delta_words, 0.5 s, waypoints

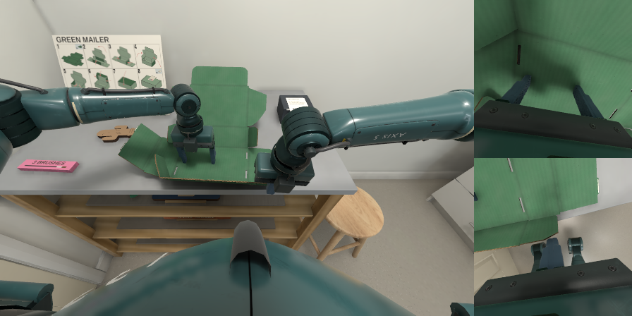R 86 376 245, -8 99 15, 100 9 -3, 0. L -125 420 387, 0 100 0, 100 0 -5, 84. Base. Head 3 47. Camera 435, 0 73 68, 100 0 0

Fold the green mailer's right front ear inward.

R left 19 up 16 away 61 tipaway 0 open 1 L left 1 down 14 tipaway 0 open 1 B500500500
